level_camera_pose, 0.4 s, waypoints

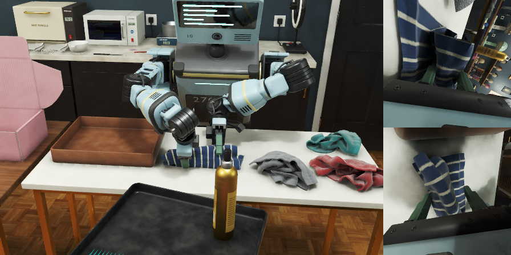R -14 640 1137, 3 84 55, 4 -55 84, 75. L 97 638 1129, -4 48 -88, -2 -88 -48, 41. Base. Camera 1477, 0 43 90, 100 -1 0
R496660534503584555504445584075 L524659532496548412498412452041 B500500500

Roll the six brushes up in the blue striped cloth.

R496662534503583555504445583068 L524659532496548412498412452039
